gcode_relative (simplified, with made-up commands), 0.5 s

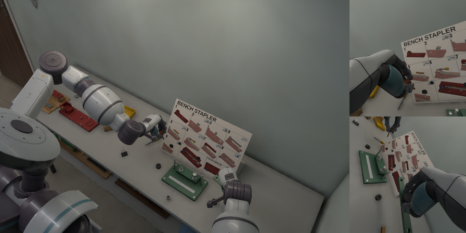R 626 -481 188, 27 -13 -95, 73 67 11, 28, tips 22 34 153, 35 82 154, 9 82 154. L 714 -55 176, 35 -14 -92, -90 -32 -30, 10, tips 22 -42 152, 34 -71 154, 9 -75 154. Base. Camera -37 -653 1250, 58 40 -71, 58 -82 1

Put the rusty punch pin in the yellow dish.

T1 G91 G1 X0.0 Y0.0 Z0.0 A0.0 B0.0 C0.0 S13.2
T2 G91 G1 X38.1 Y122.1 Z-4.1 A-10.4 B-1.8 C12.7 S0.0
